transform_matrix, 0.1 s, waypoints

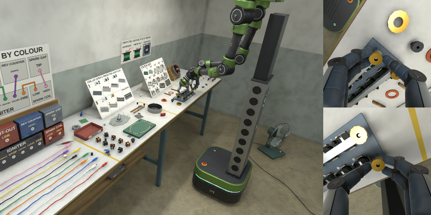R 477 -107 64, 0 0 -100, -38 -92 0, 18, tips 0 -18 146, 12 19 146, -12 15 147. L 473 123 64, 0 0 -100, 79 61 0, 19, tips 0 18 146, 12 -17 147, -12 -19 147. Base. Camera -369 1946 914, 45 -78 -45, -84 -53 9
right matrix: 0.925 -0.380 -0.004 0.477 -0.380 -0.925 0.000 -0.107 -0.004 0.001 -1.000 0.064; gripper: 0.018; thumb: 0.000 -0.018 0.146; index: 0.012 0.019 0.146; middle: -0.012 0.015 0.147
left matrix: -0.613 0.790 -0.001 0.473 0.790 0.613 0.002 0.123 0.002 0.001 -1.000 0.064; gripper: 0.019; thumb: 0.000 0.018 0.146; index: 0.012 -0.017 0.147; middle: -0.012 -0.019 0.147
base: 0.000 0.000 0.000

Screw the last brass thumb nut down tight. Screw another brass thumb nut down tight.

right matrix: 0.743 -0.669 -0.006 0.478 -0.669 -0.743 0.001 -0.106 -0.006 0.004 -1.000 0.063; gripper: 0.000; thumb: 0.000 0.002 0.137; index: 0.012 0.003 0.141; middle: -0.012 0.001 0.141
left matrix: -0.313 0.950 -0.003 0.473 0.950 0.313 0.002 0.124 0.003 -0.002 -1.000 0.063; gripper: 0.000; thumb: 0.000 -0.008 0.132; index: 0.012 0.005 0.137; middle: -0.012 0.002 0.138
